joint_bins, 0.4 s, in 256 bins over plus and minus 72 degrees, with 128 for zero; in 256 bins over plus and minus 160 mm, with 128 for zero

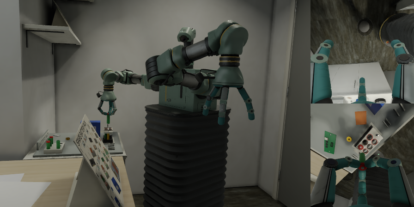R joints 79 94 -74 137 -123 113 19, 270 -414 181, 0 0 -100, -97 22 0, 13, tips 0 -14 131, 13 7 131, -13 7 131. L joints 99 1 65 106 17 143 101, 329 500 334, 0 0 -100, 0 -100 0, 142, tips 0 82 147, 71 -41 147, -71 -41 147. Torso joints 321. Base. Camera 971 996 470, -59 -79 -13, -80 60 3

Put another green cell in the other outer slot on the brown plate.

122 130 121 130 125 115 136 0 128 128 128 128 128 128 128 128 128 128 128 128 128 128 128 128 255 128 128 128 128 128 128 128 128 128 128 128 128 128
